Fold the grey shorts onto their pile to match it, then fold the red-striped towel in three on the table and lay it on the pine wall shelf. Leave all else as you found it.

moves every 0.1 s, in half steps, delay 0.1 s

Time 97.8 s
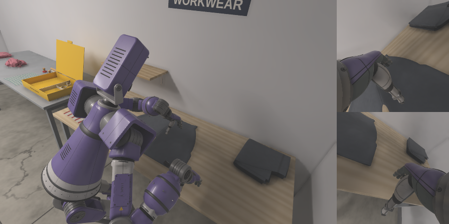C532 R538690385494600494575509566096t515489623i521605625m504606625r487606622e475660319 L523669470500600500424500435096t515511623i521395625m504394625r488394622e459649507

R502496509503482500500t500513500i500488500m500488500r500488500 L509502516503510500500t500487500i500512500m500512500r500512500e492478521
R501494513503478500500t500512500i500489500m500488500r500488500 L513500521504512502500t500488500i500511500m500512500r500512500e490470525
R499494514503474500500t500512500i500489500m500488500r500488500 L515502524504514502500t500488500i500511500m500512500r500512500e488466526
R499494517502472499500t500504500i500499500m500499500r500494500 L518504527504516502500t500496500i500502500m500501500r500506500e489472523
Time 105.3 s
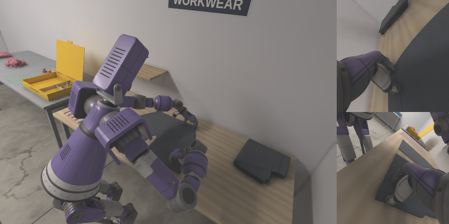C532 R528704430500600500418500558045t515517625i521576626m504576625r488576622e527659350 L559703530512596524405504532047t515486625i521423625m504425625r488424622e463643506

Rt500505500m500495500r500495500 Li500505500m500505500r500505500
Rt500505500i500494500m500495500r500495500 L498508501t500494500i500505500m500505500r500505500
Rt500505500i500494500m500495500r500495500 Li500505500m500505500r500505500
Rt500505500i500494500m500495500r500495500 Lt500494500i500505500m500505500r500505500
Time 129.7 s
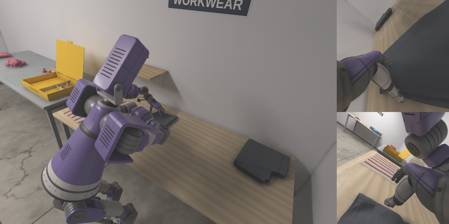C532 R419686517475595521428467562060t515509624i521584626m504584625r487585622e504657444 L490700564511598519410502544096t515510624i521397625m504396626r487395621e401644531

R568492459492506494500e559484467 L480500523
R571492456492508494500e558488463 L479498521
R569492458493506492500 L480498520
R566494460493506492500 L482500519
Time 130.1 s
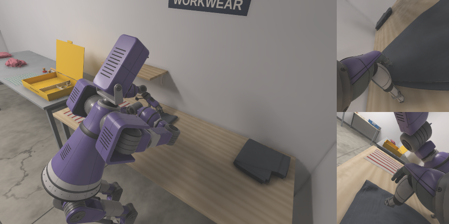C532 R433684508481597518430474567060t515509624i521584626m504584625r487585622e517652437 L485700568511598519410502544096t515510624i521397625m504396626r487395621e400643531

R565494462493508492500 L482500519
R562496464493510495500 L483500517
R562496467495510497500 L486500518
R564494467495510497500 L486500518499500498500
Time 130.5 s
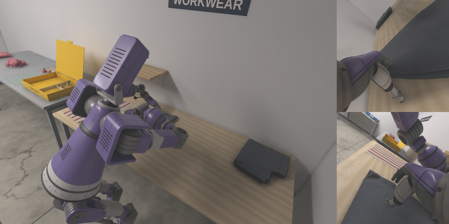C532 R447683500486598514433480572060t515509624i521584626m504584625r487585622e526650428 L481700572511598519410502544096t515510624i521397625m504396626r487395621e399643531

R564494467495510497500e533498450 L488500516
R563496469495510497500e530496449 L485500516
R563498471496510495500 L486500515502500499500
R566496472496512495500 L488500516500500497500
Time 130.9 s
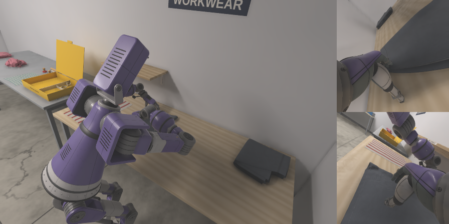C532 R461682493489599512438484577060t515509624i521584626m504584625r487585622e534649417 L479700576512598519410502544096t515510624i521397625m504396626r487395621e400643531

R564496473495510497500 L488500513
R564496473496510498500 L488500513
R567496473496510498500 L488500513
R564498473495510497500 L488500511499500498500
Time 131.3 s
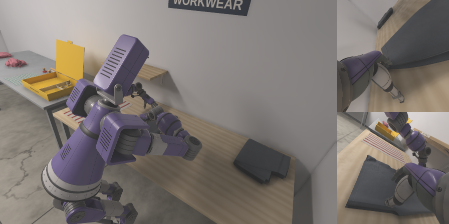C532 R475681487492599510445487582060t515509624i521584626m504584625r487585622e540646406 L476700579513597519410504544096t515510624i521397625m504396626r487395621e399643531

R565500474496512495500 L487498509
R565500474496512495500 L487500509500498497500
R567500476495512497500 L484500506500494494500
R567500479496512498500 L483498502499490493500e469494498
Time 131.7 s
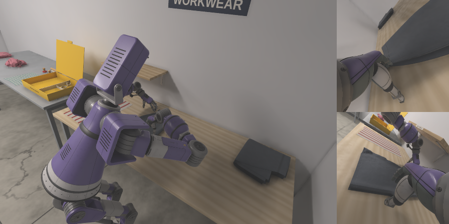C532 R488681481495600508451491587060t515509624i521584626m504584625r487585622e543643395 L473700581514597518410505543096t515510624i521397625m504396626r487395621e399643531

R566500482496514498500 L480496499499488493500
R568500483496514498500 L480492496499488493500
R570500486496514498500e506478465 L478492490498488491500
R570500486496514498500 L478490487498490491500
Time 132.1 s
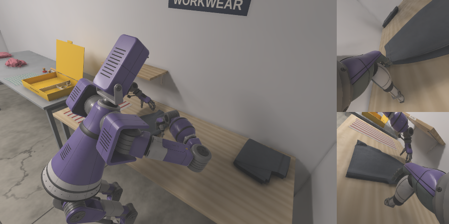C532 R503680477497600505460494591060t515509624i521584626m504584625r487585622e545640385 L469699581518597519407510536096t515510624i521397625m504396626r487395621e391642530

R572500488495514497500 L477488486501490492500
R569500490496512498500 L477488483501488492500
R560500492496512498500 L478488484499490493500
R550500493496510498500 L482490486498492494500
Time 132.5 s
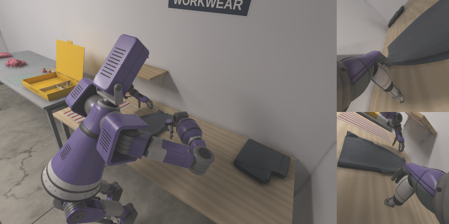C532 R518680474499600502469498595060t515509624i521584626m504584625r487585622e546637379 L465696578522595521405516528096t515510624i521397625m504396626r487395621e381639528

R539500495497508500500 L488494489499494496500
R527500497499506498500 L491496492500496497500
R516500500
hold
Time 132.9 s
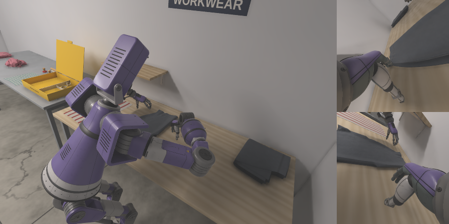C532 R526681473499600500475500597060t515509624i521584626m504584625r487585622e546636377 L462695575524595521405519523096t515510624i521397625m504396626r487395621e375636526

R500500500
hold
L502500499t500495501i500501500m500502500r500503500
L506498492497496500500t500490501i500507500m500508500r500509500
L512498484497492500500t500487501i500510500m500511500r500513500
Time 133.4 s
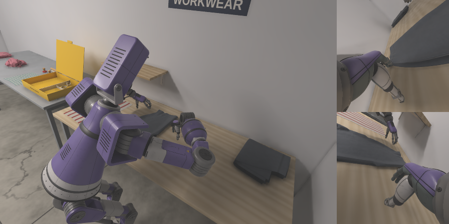C532 R527680473500600500475500597060t515509624i521584626m504584625r487585622e546636377 L462695575524595521405519523096t515509624i521398625m504396626r487395621e375636526

L520498477497486500500t500489500m500511500r500512500
L526496469494482500500t500490500i500509500m500512500r500512500
L533494465492478499500t500490500i500511500m500512500r500512500
L539494460492474499500t500496500i500511500m500506500r500505500
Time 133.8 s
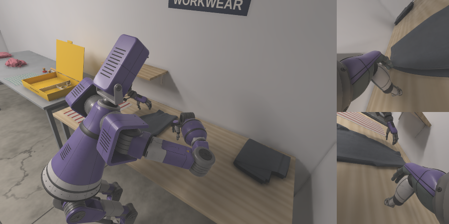C532 R527680473500600500475500597060t515509624i521584626m504584625r487585622e546636377 L466694571522595521403520514070t515495625i521409626m504410626r487411621e373635526

L544496459490472498500t500497500i500503500m500505500r500504500
L543494465490472498500t500498500i500502500r500502500
L543498470492470499500
L541498474490470501500t500500499i500501500
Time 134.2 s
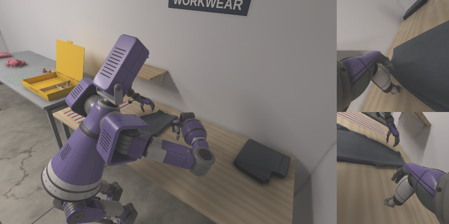C532 R527680473500600500475500597060t515509624i521584626m504584625r487585622e546636377 L474693563519596518402521493056t515489625i521418626m504418626r487418621e375634527

L544498480490470501500t500493499i500505499m500503499
L543500486491470502500t500500499i500501500m500501500e539524508
L546500489493470504500t500499500
L546500494493470504500m500499500
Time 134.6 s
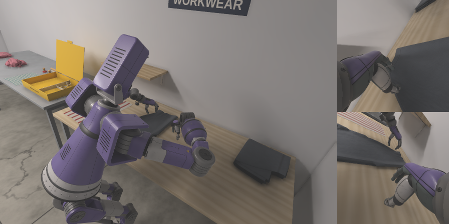C532 R527680473500600500475500597060t515509624i521584626m504584625r487585622e546636377 L483693558514598515406518471049t515485624i521422625m504421625r487419621e381639528

L547500499493470504500
L545500500493472504500
L547502502493472504500
L545504506493470504500
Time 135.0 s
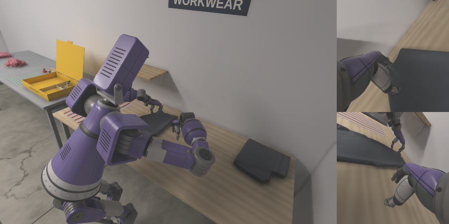C532 R527680473500600500475500597060t515509624i521584626m504584625r487585622e546636377 L492693557509599512414514451051t515486624i521420626m504420625r487419621e393645529

L543504507493470504500
L542502511493472504500
L540506515490474506500
L540510518487476506500
